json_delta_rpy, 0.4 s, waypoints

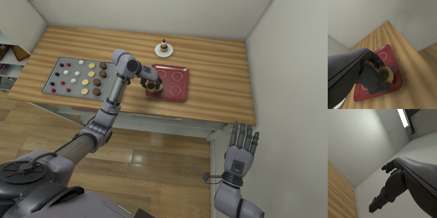R 416 -173 1003, 90 -3 -43, 42 30 86, 96, tips 15 -12 123, 26 105 124, 5 106 125, -16 106 122, -40 102 103. L 519 263 877, -1 0 -100, -51 86 0, 45, tips 15 -14 124, 23 -74 125, 5 -75 125, -12 -42 57, -28 -39 52. Base. Camera 210 26 1524, 32 17 -93, 46 -89 0

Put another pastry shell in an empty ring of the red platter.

{"right": {"position": {"x": 0.0, "y": 0.3, "z": -0.1}, "rotation": {"roll": 0.1, "pitch": 0.1, "yaw": 0.1}, "index": {"index_x": 0.0, "index_y": -0.1, "index_z": 0.0}, "middle": {"middle_x": 0.0, "middle_y": -0.1, "middle_z": 0.0}, "ring": {"ring_x": 0.0, "ring_y": -0.1, "ring_z": 0.0}}, "left": {"position": {"x": 54.2, "y": -85.6, "z": -2.1}, "rotation": {"roll": 0.2, "pitch": -0.2, "yaw": -0.1}, "grip": 0.32, "thumb": {"thumb_x": 0.1, "thumb_y": -7.6, "thumb_z": -0.6}, "index": {"index_x": 0.1, "index_y": 4.0, "index_z": -0.6}, "middle": {"middle_x": 0.0, "middle_y": 3.3, "middle_z": -0.7}, "ring": {"ring_x": 0.1, "ring_y": 0.0, "ring_z": -0.1}, "little": {"little_x": 0.2, "little_y": -0.1, "little_z": -0.1}}}
